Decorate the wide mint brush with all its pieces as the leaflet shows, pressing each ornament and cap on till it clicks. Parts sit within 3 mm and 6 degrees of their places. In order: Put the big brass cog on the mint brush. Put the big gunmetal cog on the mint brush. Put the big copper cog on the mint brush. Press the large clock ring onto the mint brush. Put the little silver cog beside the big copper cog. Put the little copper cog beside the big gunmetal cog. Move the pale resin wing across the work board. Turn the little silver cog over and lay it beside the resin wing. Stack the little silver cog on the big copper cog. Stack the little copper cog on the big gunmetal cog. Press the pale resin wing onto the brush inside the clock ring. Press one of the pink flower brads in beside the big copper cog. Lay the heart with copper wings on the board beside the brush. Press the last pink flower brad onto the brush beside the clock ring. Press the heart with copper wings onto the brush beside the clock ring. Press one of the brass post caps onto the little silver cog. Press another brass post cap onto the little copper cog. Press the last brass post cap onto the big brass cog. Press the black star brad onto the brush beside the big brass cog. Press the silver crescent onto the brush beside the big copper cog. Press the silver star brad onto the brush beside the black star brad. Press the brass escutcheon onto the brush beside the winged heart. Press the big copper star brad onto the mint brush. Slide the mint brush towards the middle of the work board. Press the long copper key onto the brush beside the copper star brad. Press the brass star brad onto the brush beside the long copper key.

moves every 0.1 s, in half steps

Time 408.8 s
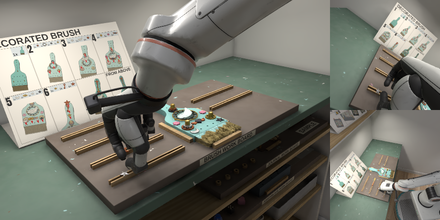C524 R474590379499600503446497584006t524547655i525586656m509562605r486557594l469555585e570476299

R500502500499498503500
hold
R500498500498500501500
hold
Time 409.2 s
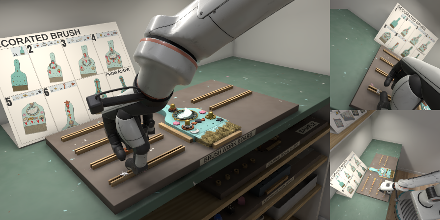C524 R474590379498600502446497584006t524547655i525586656m509562605r486557594l469555585e570476299

hold
R499508498
R495516496
R492520496
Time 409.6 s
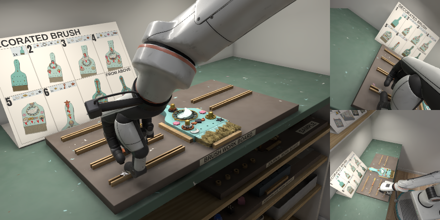C524 R473592379498600502446497584006t524547655i525586656m509562605r486557594l469555585e569476300

R494516495
R498514497
R500510500
R501508502
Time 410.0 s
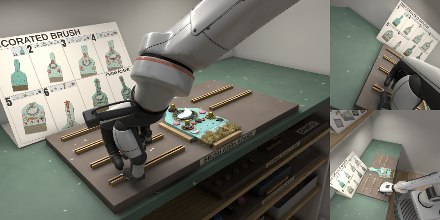C524 R473595378498600502446497584006t524547655i525586656m509562605r486557594l469555585e567476302

hold
hold
hold
R500500500t500506499i500495500
hold
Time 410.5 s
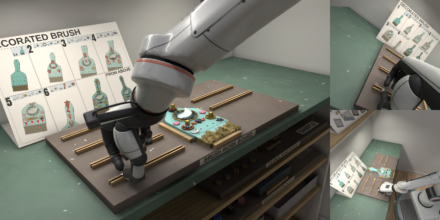C524 R473595378498600502446497584004t524548655i525585657m509562605r486557594l469555585e567476302

R500500500500498500500t500505500
Rt500499500i501495500
Rt500500499i500498499l501500499
Rt501505497i501494497m500500497r500500496l501500497
